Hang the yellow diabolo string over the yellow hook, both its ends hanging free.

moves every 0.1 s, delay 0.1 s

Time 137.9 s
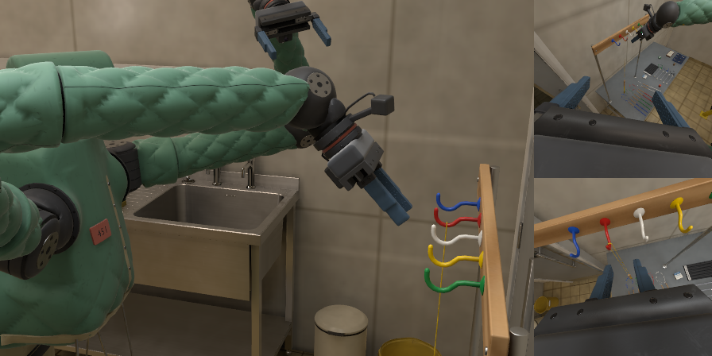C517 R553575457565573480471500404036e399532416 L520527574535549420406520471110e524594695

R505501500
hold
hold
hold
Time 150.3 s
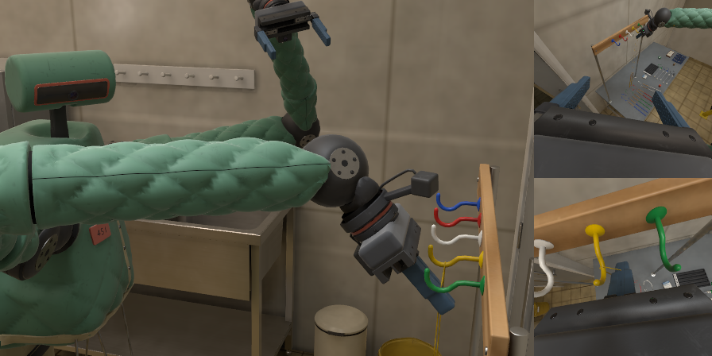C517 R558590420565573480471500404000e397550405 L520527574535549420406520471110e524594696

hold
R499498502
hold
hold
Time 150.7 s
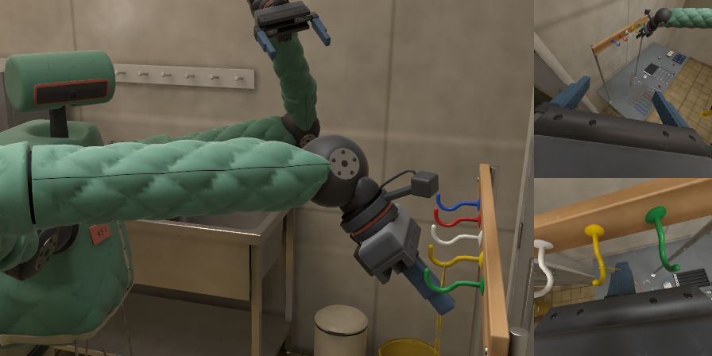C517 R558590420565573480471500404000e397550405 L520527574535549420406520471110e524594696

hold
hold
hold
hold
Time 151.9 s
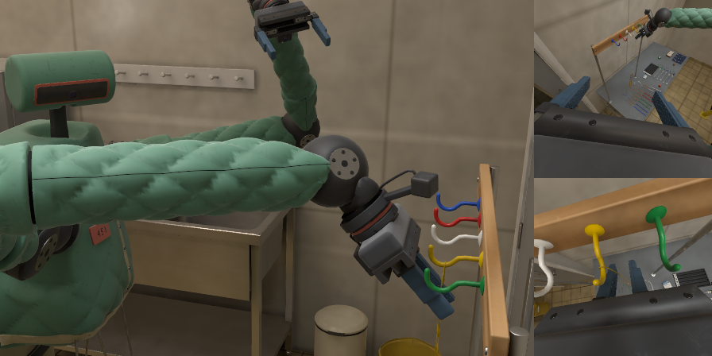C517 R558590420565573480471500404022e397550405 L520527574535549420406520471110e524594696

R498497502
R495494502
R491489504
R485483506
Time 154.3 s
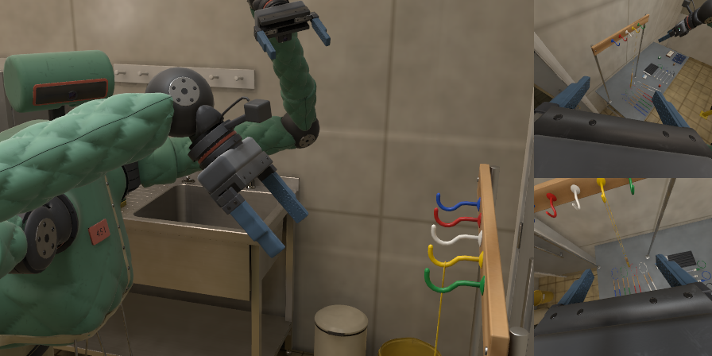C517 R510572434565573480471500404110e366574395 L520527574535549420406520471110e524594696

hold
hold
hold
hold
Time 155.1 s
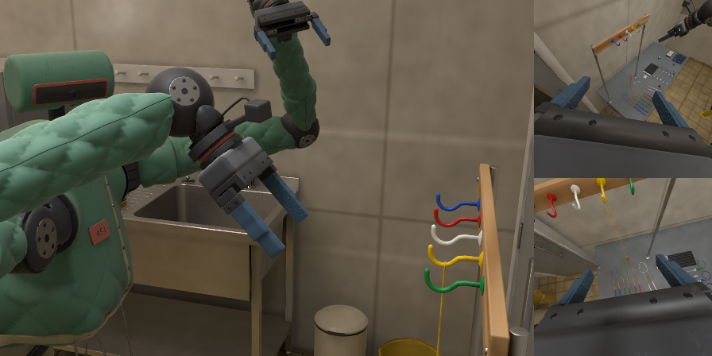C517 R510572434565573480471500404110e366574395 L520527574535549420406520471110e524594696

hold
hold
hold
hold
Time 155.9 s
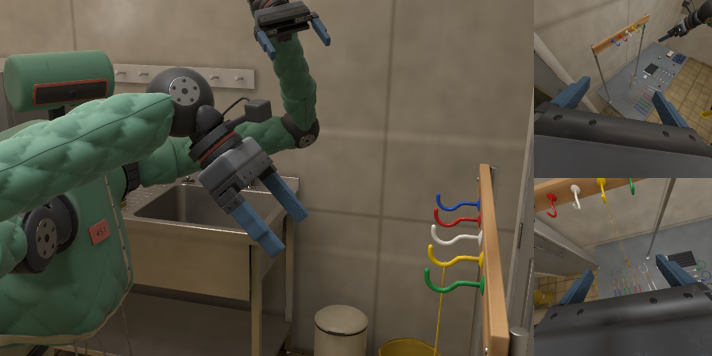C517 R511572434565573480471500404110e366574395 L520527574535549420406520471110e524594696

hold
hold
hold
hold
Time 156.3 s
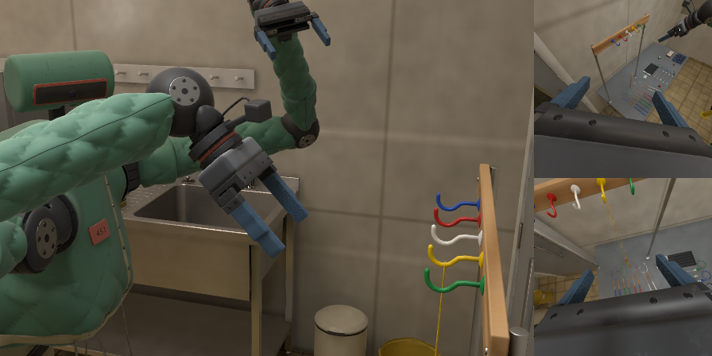C517 R511572434565573480471500404110e366574395 L520527574535549420406520471110e524594696

hold
hold
hold
hold
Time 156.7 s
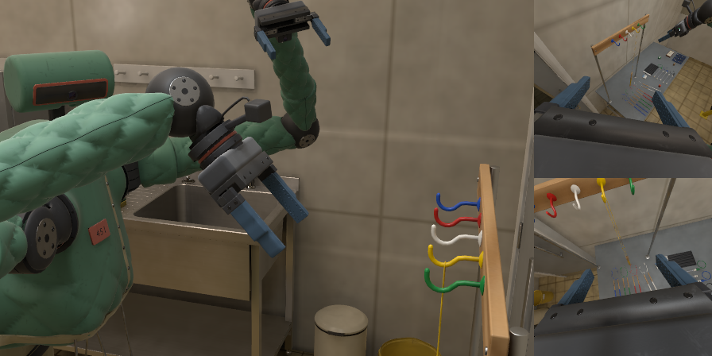C517 R511572434565573480471500404110e366574395 L520527574535549420406520471110e524594696

hold
hold
hold
hold
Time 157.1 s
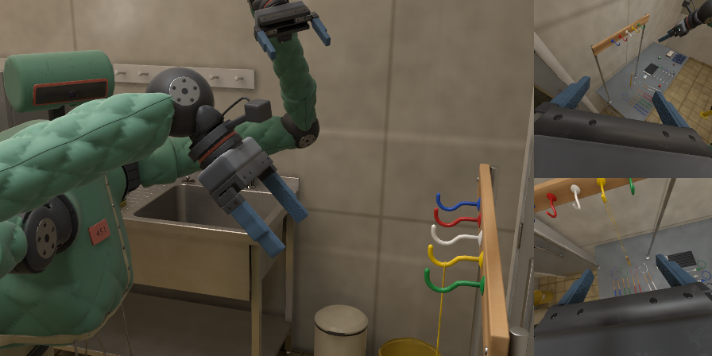C517 R511572434565573480471500404110e366574395 L520527574535549420406520471110e524594696

hold
hold
hold
hold
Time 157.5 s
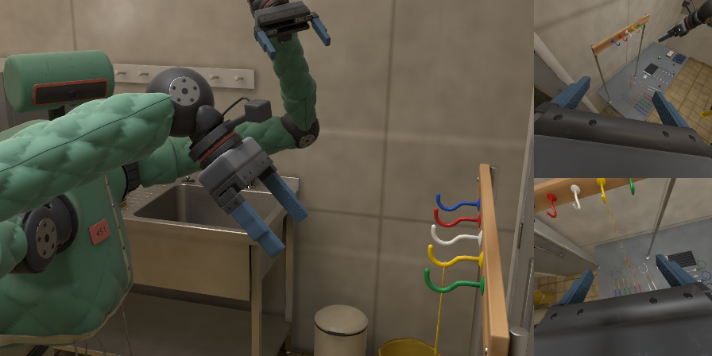C517 R511572434565573480471500404110e366574395 L520527574535549420406520471110e524594696

hold
hold
hold
hold
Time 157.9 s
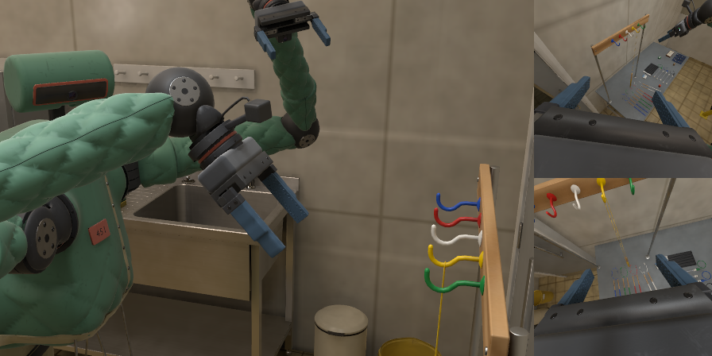C517 R511572434565573480471500404110e366574395 L520527574535549420406520471110e524594696

hold
hold
hold
hold
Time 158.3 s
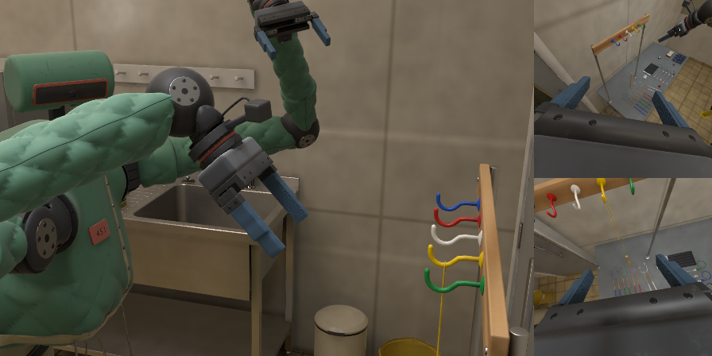C517 R511572434565573480471500404110e366574395 L520527574535549420406520471110e524594696

hold
hold
hold
hold
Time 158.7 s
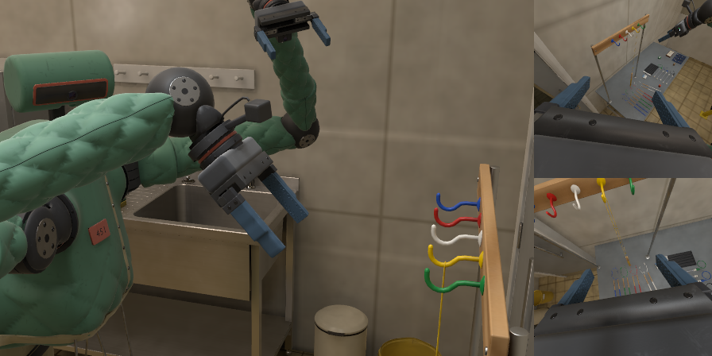C517 R511572434565573480471500404110e366574395 L520527574535549420406520471110e524594696

hold
hold
hold
hold
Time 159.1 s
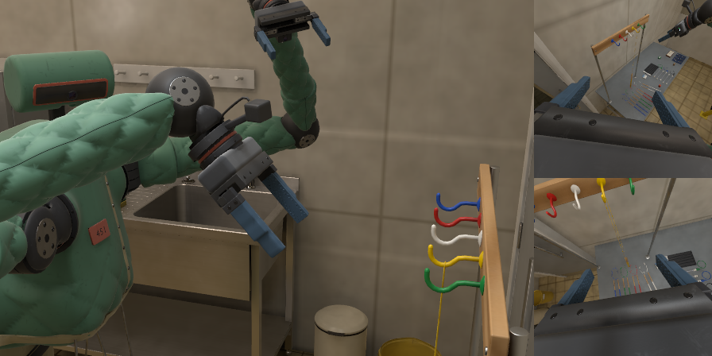C517 R511572434565573480471500404110e366574395 L520527574535549420406520471110e524594696

hold
hold
hold
hold
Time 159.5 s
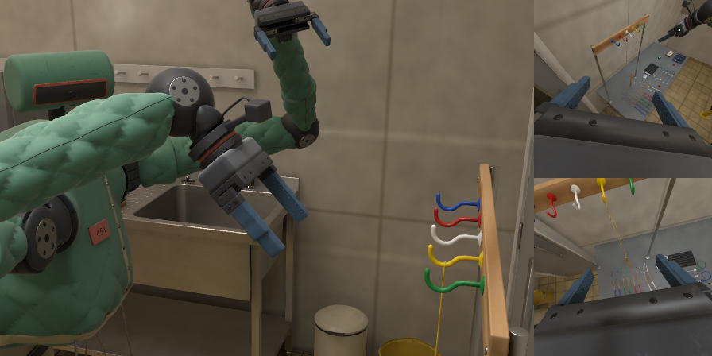C517 R511572434565573480471500404110e366574395 L520527574535549420406520471110e524594696

hold
hold
hold
hold
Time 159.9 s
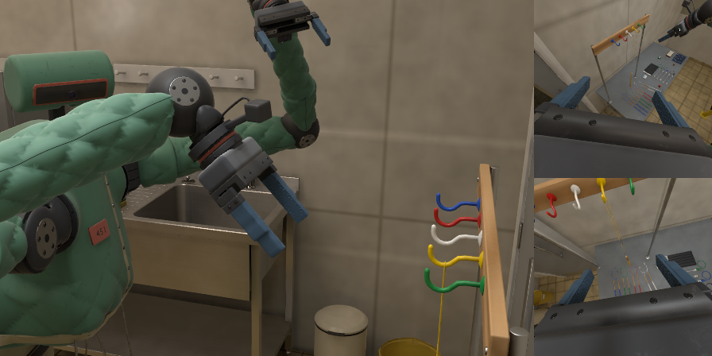C517 R511572434565573480471500404110e366574395 L520527574535549420406520471110e524594696

hold
hold
hold
hold
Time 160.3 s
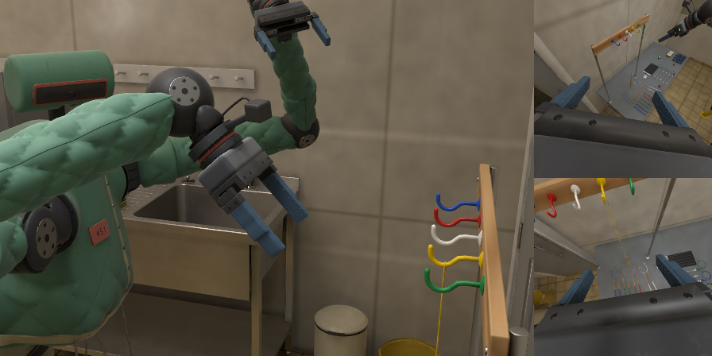C517 R511572434565573480471500404110e366574395 L520527574535549420406520471110e524594696

hold
hold
hold
hold
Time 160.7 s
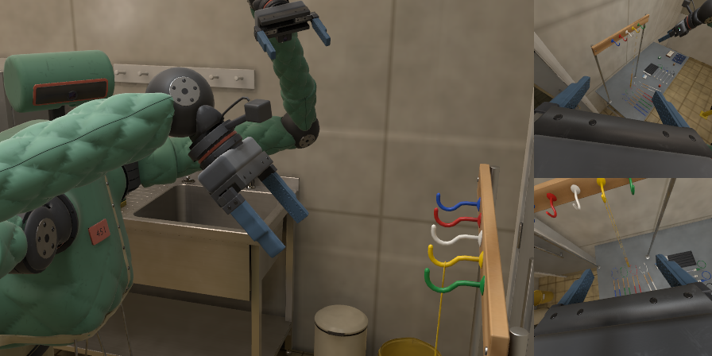C517 R511572434565573480471500404110e366574395 L520527574535549420406520471110e524594696

hold
hold
hold
hold
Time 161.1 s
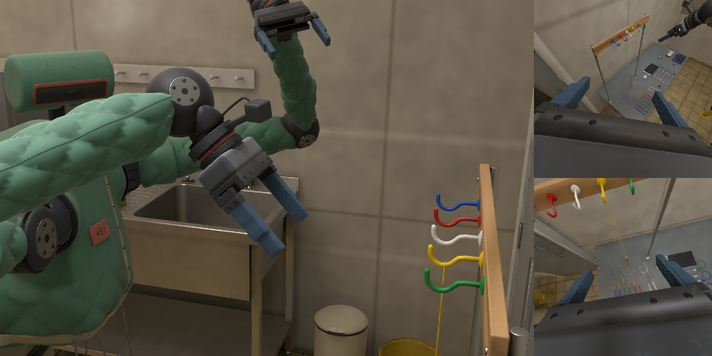C517 R511572434565573480471500404110e366574395 L520527574535549420406520471110e524594696

hold
hold
hold
hold
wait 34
done
